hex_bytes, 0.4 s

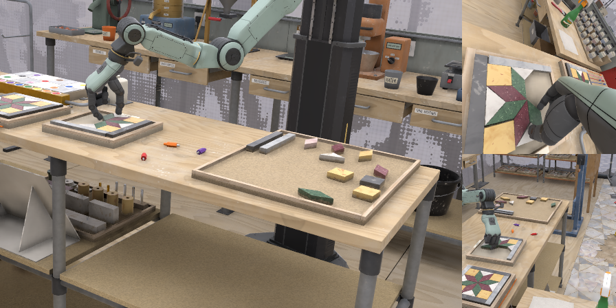R -341 486 1842, 19 95 25, -91 27 -31, 23, tips 19 27 148, 20 86 150, 8 53 86, -13 49 77. Base. Camera 535, 2 31 95, 100 -8 0

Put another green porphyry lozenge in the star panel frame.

7E17E5760800800800CD8800800800800800800800800800800800800800800800
